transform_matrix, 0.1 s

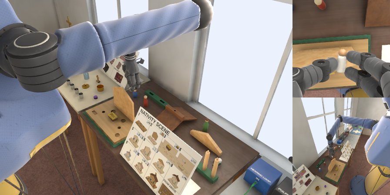R 670 -27 258, 1 -2 -100, -38 -93 1, 11, tips 0 -17 176, 15 18 178, -15 17 178. Base. Camera -199 -813 1048, 63 49 -60, 61 -79 -1
matrix: 0.926 -0.377 0.005 0.670 -0.377 -0.926 -0.018 -0.027 0.012 0.015 -1.000 0.258; gripper: 0.011; thumb: 0.000 -0.017 0.176; index: 0.015 0.018 0.178; middle: -0.015 0.017 0.178
base: 0.000 0.000 0.000

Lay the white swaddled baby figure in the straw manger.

matrix: 0.856 -0.517 -0.008 0.640 -0.517 -0.856 -0.025 -0.012 0.006 0.026 -1.000 0.269; gripper: 0.000; thumb: 0.000 -0.009 0.173; index: 0.015 0.011 0.176; middle: -0.015 0.010 0.176
